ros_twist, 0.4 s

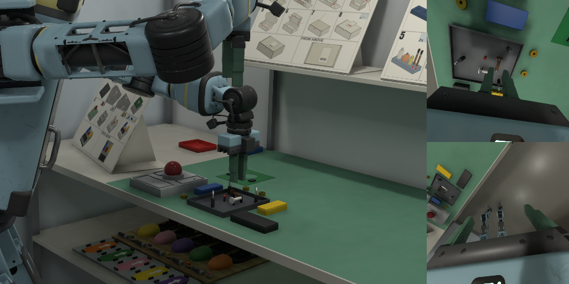R 445 -168 1172, 0 0 -100, 0 -100 0, 110. L 534 215 849, 0 1 -100, 82 57 1, 19. Base. Camera 214 -1504 1362, 14 96 -23, 99 -14 2

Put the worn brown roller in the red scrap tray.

right_twist: {linear: {x: 0.000, y: 0.000, z: 0.000}, angular: {x: 0.00, y: 0.00, z: 0.00}}
right_gripper: {position: 0.110}
left_twist: {linear: {x: -0.001, y: -0.001, z: -0.004}, angular: {x: 0.00, y: 0.00, z: 0.00}}
left_gripper: {position: 0.019}
cmd_vel: {linear: {x: 0.000, y: 0.000}, angular: {z: 0.000}}
